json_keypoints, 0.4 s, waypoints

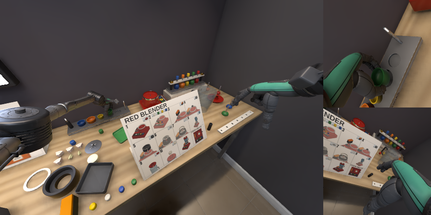R 380 -293 330, -1 0 -100, 97 26 0, 96, tips 15 -12 123, 23 106 124, 6 106 125, -10 40 66, -21 39 60. L 700 384 60, 0 21 -98, -100 -3 0, 43, tips 15 -18 125, 24 -77 126, 6 -76 125, -10 -43 56, -22 -42 51. Base. Head 0 36. Camera 110 0 573, 78 0 -63, 0 -100 0
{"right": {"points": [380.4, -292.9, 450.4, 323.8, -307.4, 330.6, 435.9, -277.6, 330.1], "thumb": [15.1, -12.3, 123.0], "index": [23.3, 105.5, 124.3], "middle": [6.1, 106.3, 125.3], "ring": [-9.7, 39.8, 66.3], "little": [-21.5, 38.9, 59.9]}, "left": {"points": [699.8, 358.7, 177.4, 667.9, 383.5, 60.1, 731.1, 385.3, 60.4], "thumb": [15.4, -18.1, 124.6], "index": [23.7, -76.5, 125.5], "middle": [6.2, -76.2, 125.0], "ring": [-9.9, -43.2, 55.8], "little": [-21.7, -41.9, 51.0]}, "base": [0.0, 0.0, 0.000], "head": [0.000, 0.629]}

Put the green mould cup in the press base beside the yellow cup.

{"right": {"points": [380.0, -292.3, 450.7, 323.3, -306.8, 330.9, 435.4, -277.0, 330.5], "thumb": [14.9, -12.0, 123.1], "index": [23.1, 105.6, 124.3], "middle": [5.9, 106.3, 125.3], "ring": [-9.8, 39.8, 66.1], "little": [-21.3, 38.9, 59.9]}, "left": {"points": [699.8, 358.5, 169.8, 675.3, 383.7, 52.5, 724.2, 385.1, 52.8], "thumb": [15.1, -29.3, 123.1], "index": [23.0, -69.9, 124.7], "middle": [6.2, -71.2, 124.0], "ring": [-10.1, -43.5, 55.6], "little": [-21.1, -41.0, 51.7]}, "base": [0.4, -0.3, -0.001], "head": [-0.003, 0.626]}
